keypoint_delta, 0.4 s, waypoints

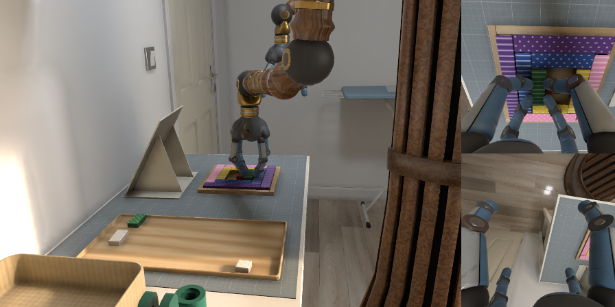R 195 243 1654, 0 100 0, -74 0 -67, 195, tips 0 -110 179, 109 0 179, 0 109 179, -109 0 179. L 46 449 1300, -2 100 -2, -82 -2 -57, 34, tips 0 27 178, 27 -1 178, 1 -27 178, -28 1 178. Base. Camera 490, -1 29 96, 100 4 0

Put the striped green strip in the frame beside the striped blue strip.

R500500500500500501500500501t500500500m500500500 L499502498513500509489499492t500498499i497501499m499502499r503499499 B500500500
